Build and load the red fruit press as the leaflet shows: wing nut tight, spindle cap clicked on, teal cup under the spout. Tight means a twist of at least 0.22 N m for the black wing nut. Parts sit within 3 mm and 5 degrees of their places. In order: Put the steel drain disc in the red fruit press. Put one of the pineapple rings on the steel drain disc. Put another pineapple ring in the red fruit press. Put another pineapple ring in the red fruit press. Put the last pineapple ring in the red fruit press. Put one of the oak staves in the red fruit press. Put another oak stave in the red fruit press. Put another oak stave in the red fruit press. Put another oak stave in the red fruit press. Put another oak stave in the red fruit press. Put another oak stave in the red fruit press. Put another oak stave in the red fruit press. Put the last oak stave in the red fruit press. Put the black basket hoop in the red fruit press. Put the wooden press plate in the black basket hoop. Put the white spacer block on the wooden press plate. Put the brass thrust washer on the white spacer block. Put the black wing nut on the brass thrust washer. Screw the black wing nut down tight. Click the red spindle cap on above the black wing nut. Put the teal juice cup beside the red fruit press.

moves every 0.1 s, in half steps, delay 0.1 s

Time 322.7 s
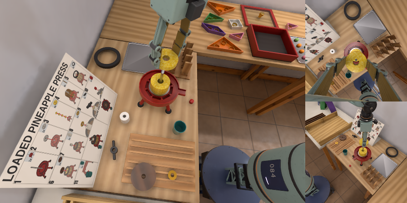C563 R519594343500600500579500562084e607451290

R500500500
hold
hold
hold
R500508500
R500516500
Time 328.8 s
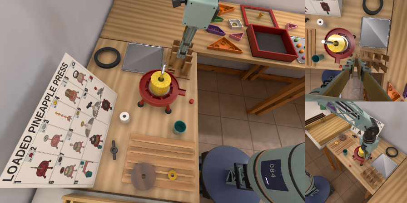C563 R540610364499600502518498598008e611454305

R489422407495502496500
R469436403495504496500
R449452402
R428474408496502499500
R416492414
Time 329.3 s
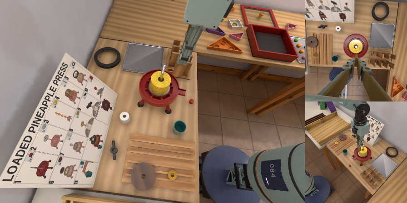C563 R533593339501600502520498598008e617445287

R419520429494502500500
R430546447496502502500
R457574477
R479588500
R494584513
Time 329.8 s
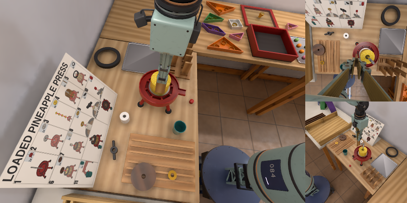C563 R516603325502600500522499598008e603451283

R500572516
R503550513
R502530510
R503512503
hold
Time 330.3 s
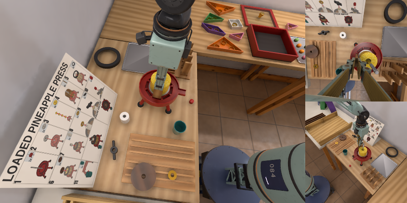C563 R516617328500600499522501598008e596456288

hold
hold
R500506500
R500514500
R500520500
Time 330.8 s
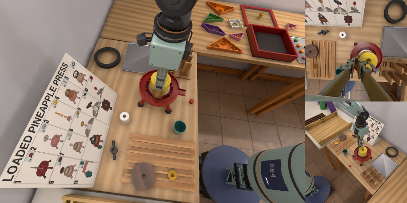C563 R516618328500600500522500598008e596457288

R500520500
R500518500
R500516500500500500515
R500510500500500500511
hold
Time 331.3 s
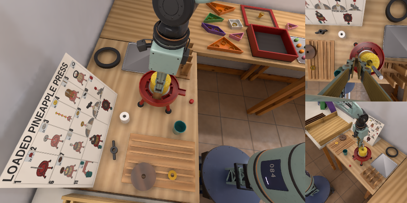C563 R516623328500600500522500598010e593458290

hold
hold
hold
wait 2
R500482500
R503462500500500500508
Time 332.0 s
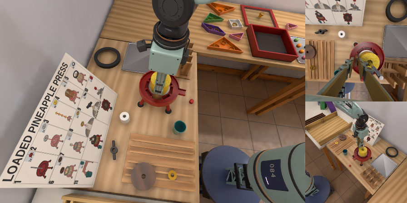C563 R516623328500600500522500598020e593459290

R519438495
R540432492
R577448489
R607476491500498500500
R610504519
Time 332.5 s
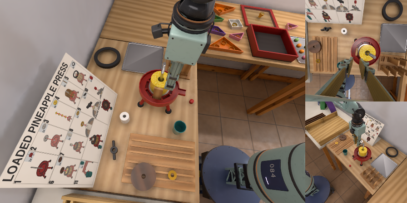C563 R528609327499600500522500598028e606450285

R597520552498498496500
R572538589
R549542609498498496500
R538546620501496496500
R536548622
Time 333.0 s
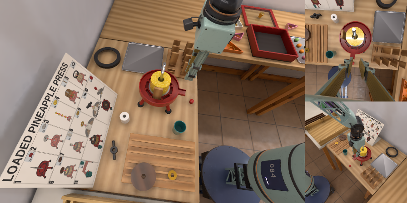C563 R548616346499600499519502598028e616448294

R535546618504498498500
R534542612
R528536594504498498500
R521530575
R512528544
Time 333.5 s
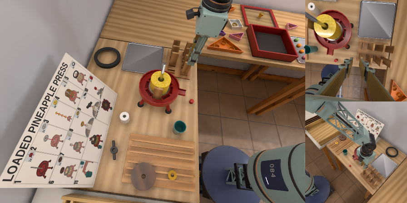C563 R556627374500600497517503599028e614457314

R505524519506500500500
R502516504
hold
hold
hold
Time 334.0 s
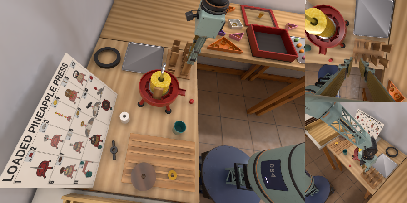C563 R558631378500600499517501599028e612460319

R499512502
R500524500
R500530500
R500526500
R500518500
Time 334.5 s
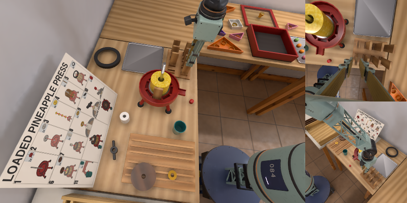C563 R558635378500600500517500599028e611462321

R500514500502500501472
hold
R500502500500500500500
hold
hold
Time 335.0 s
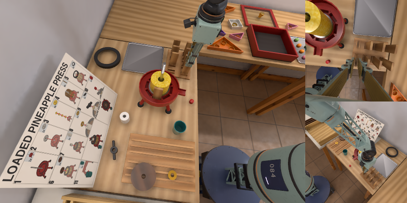C563 R558638378500600500517500599009e610463322

hold
R500496500
R500482500
R498464499
R488438495500504500500
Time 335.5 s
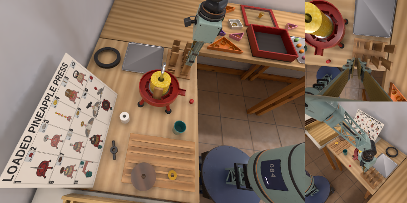C563 R558635378500600500517500599008e610463321

R471418491500512500500
R443410484498522499500
R418416476498528499500
R404418472498532499500
R404416469498534499500
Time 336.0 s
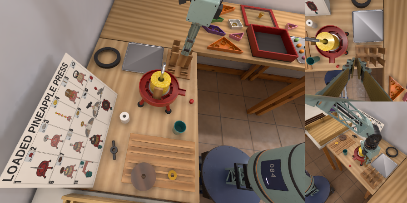C563 R544614374500600501534499594008e612456311

R405418464499536502500
R404424456497536503500
R406440437499536502500
R411456420499538502500
R420476402500536503500
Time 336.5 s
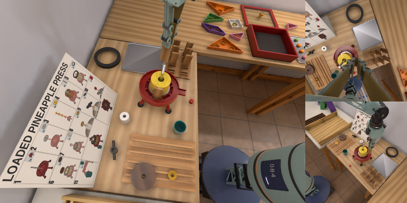C563 R519594361501600500563499578008e605456301

R432492394500534503500
R444514396497532503500
R456536409496528502500
R478566442496518502500
R498588475496510502500
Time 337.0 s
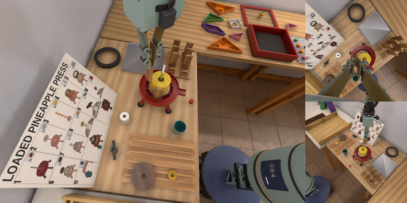C563 R504597335501600502583498556008e597456288

R510590498
R515578507497502503500
R515552507
R509532505
R504514501
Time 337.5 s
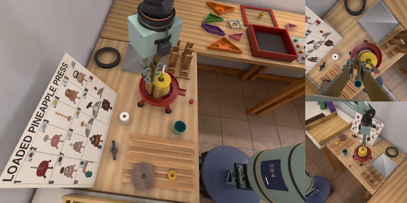C563 R507616335500600499585500553008e591461292

hold
hold
hold
R500506500
R500514500
R500518500
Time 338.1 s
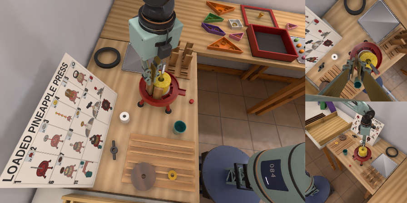C563 R507618335500600500584500554008e590462292

R500520500
R501518498
R501518498500500500514
R500510500502500501511
hold
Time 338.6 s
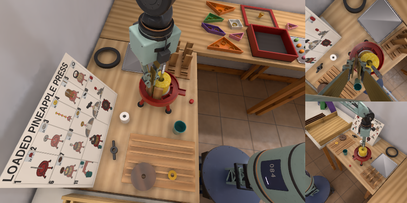C563 R507623335500600500584500554008e588464293

R500498500500500500500
hold
hold
hold
R500486500
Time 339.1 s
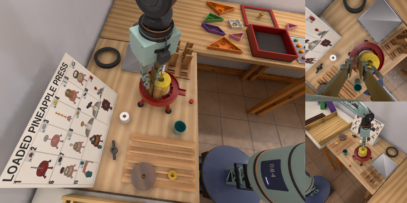C563 R507623335500600500584500553020e588464293

R499468502500500500508
R494444510500496500500
R485436527500494500500
R471444557500488500500
R462468583498480499500
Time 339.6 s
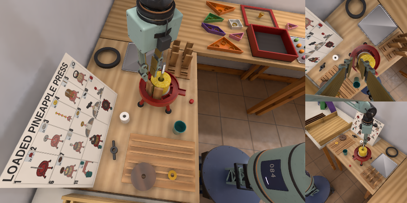C563 R505611339499600501583500556028e591461292

R469496602498472499500
R491514607500468500500
R530526601502464501500
R566536589503462503500
R586538578503464503500
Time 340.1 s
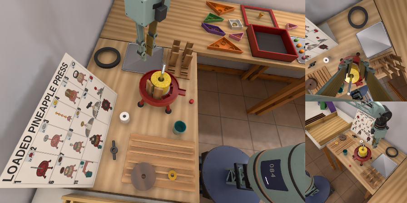C563 R504612364501600499563500577028e588469306

R594538571503464503500
R594540571503464500500
R594538568503464500500
R588536566501466498500
R582534561503470497500
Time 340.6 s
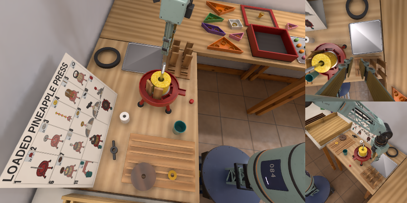C563 R528623383499600499534501594028e598468318

R567528548503476497500
R550524537503480497500
R529522522
R511522509501496498500
R502514501
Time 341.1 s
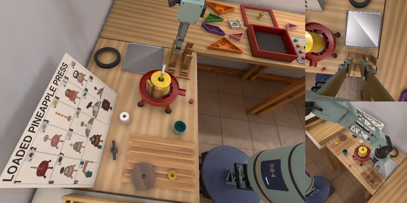C563 R542629394499600499517501599028e604470327

hold
hold
hold
R498512499
R498524499
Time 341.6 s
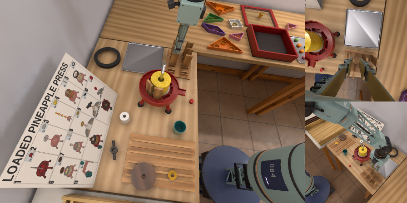C563 R542631394500600500516500599028e604471328

R500530500
R500526500
R500518500
R500512500502502501472
R501506498
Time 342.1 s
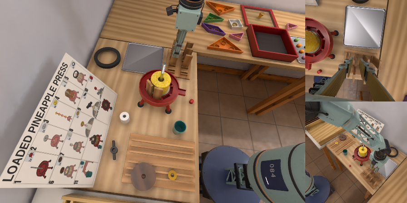C563 R541637394500600500516500599028e601474330

R500502500500500500500
hold
R500500500
hold
R500498500
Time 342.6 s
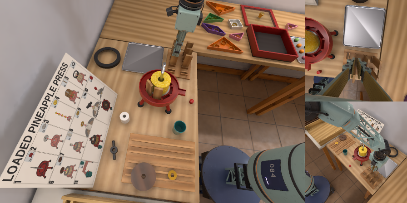C563 R542638394500600500517500599008e601474330

R500484500
R500466500
R500438494500498500500
R500418484500494500500
R503412459500486497500
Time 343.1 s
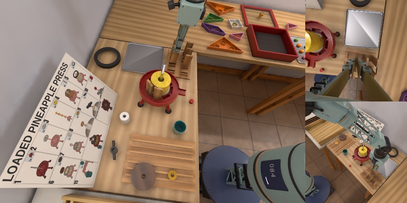C563 R541628393499600500516500599008e604470327

R505424431500476497500
R506448403498466499500
R508468387497462497500
R508482381497460497500
R508486381495458496500
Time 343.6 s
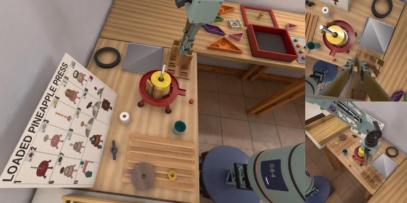C563 R543613370499600502489498599008e611456309

R509484380494458498500
R502484382496460499500
R480488390496464499500
R456492400494470498500
R435502425494480498500
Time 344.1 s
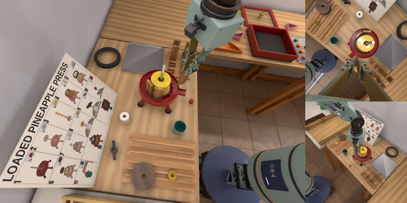C563 R542609340499600503454497589008e616446290

R426510448496488499500
R439528473
R460542492496496502500
R480540502
R493526505
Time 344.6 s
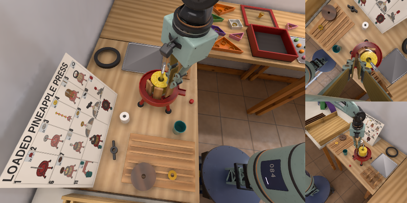C563 R528615330502600500446501584008e604451287

R499512504
hold
hold
hold
R500508500
R500514500
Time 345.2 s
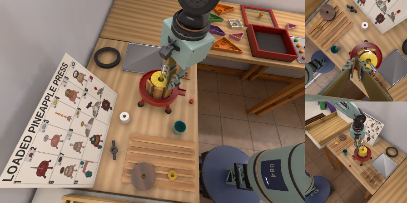C563 R527617330500600500446500584008e603453289

R499520502
R502520501
R502520501500500503500
R500516500502500501514
R500508500500500500511
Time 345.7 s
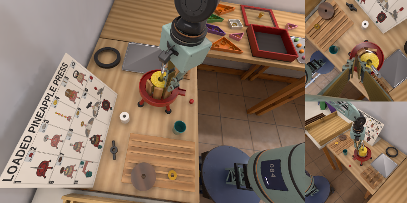C563 R527622331500600500446500584008e600454290

hold
hold
hold
hold
R500500500
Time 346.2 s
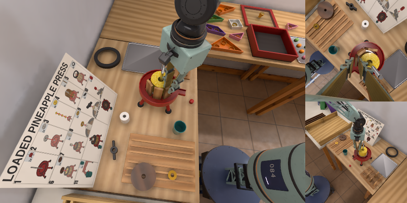C563 R527623331500600500446500584020e600455291

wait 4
R500486500
R503470503500502500508
R516454508500506500500
R533454523500512500500
R558470543500522500500
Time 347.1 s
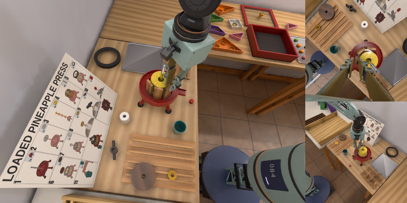C563 R528618331500600500448500585021e604452289

R573494566500532500500
R567514588498534499500
R556526599500534497500
R545532605501534496500
R542532606503534497500
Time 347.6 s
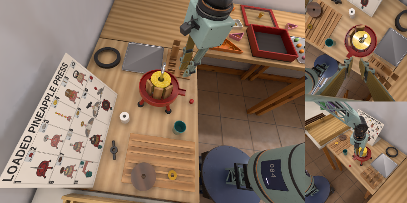C563 R544616350499600499472501596028e613450298

R542532608504534498500
R541532607504534498500
R537530602504530498500
R534528591504528498500
R526524574504522498500
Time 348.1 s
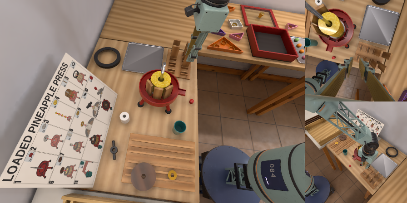C563 R555624378500600498503502600028e614458317

R521522556504516498500
R511522533506510500500
R504520511
R500512500
hold
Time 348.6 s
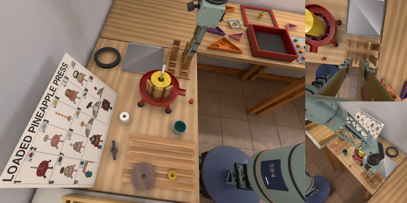C563 R560630390500600499516501599028e614464326

hold
hold
R500512500500502500500
R500522500
R500530500
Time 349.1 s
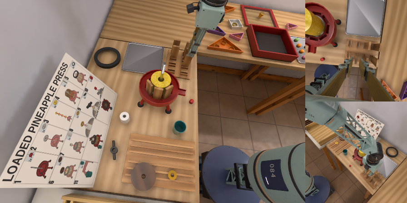C563 R560631390500600500517500599028e613464326

R500526500
R500520500
R500512500500500500472
R500506500
hold
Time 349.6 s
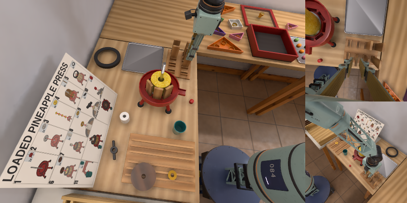C563 R560637390500600500517500599028e611467328

hold
hold
hold
R500496500
R500482500
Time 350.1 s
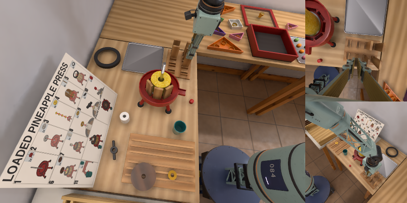C563 R560638390500600500517500599008e611467329

R498464499500502500500
R488436495500510500500
R472416490500520500500
R447426476498540499500
R423452467498558499500
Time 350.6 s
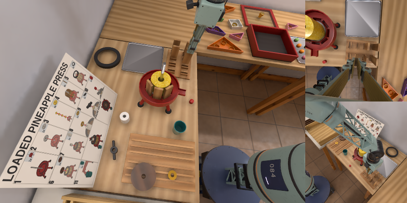C563 R557625389499600501525500597008e614461322

R411474462498566499500
R409478463500568500500
R410480464499568502500
R410482464497568503500
R410482464499568504500
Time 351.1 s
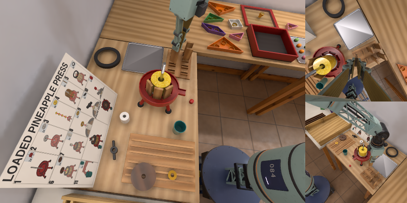C563 R535616380502600501575498566008e604462315

R411482462500568503500
R413480461500568503500
R414482447500566503500
R421484426500564503500
R442492410500552503500
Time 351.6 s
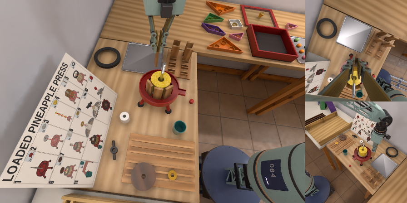C563 R512610369501600500600499508008e593467309

R470500402499534504500
R493518418497518503500
R505536447497508503500
R508542475496504502500
R509532492
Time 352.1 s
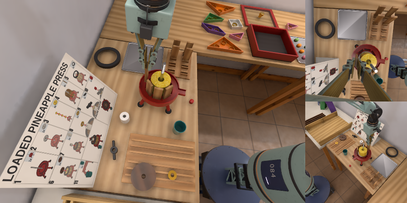C563 R504613347500600502598500479008e589464297

R507516498
hold
hold
hold
R500506500
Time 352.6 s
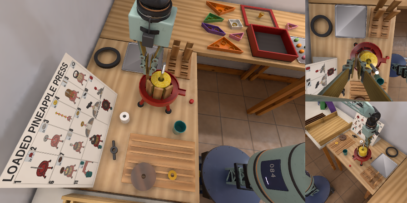C563 R505618346499600500598501478008e589465298

R500512500
R499518502
R500518500
R500520500
R500518500500500500515
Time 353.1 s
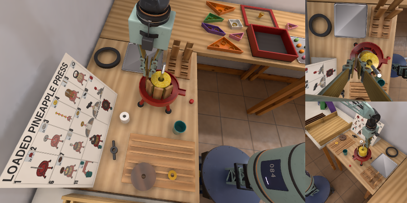C563 R505621346500600500598500478008e587466299

R500510500500500500511
hold
hold
hold
hold
R500486500
